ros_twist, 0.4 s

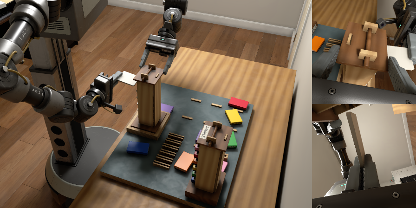R 315 -280 1056, 27 96 0, -12 4 -99, 4. L 439 -251 1089, -17 -87 -47, -98 19 0, 81. Base. Camera 653 -1228 1756, -16 75 -64, 98 21 0

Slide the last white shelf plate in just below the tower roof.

right_twist: {linear: {x: 0.012, y: 0.017, z: -0.020}, angular: {x: -0.05, y: -0.23, z: 0.00}}
right_gripper: {position: 0.000}
left_twist: {linear: {x: 0.000, y: 0.000, z: 0.000}, angular: {x: 0.00, y: 0.00, z: 0.00}}
left_gripper: {position: 0.071}
cmd_vel: {linear: {x: 0.000, y: 0.000}, angular: {z: 0.000}}
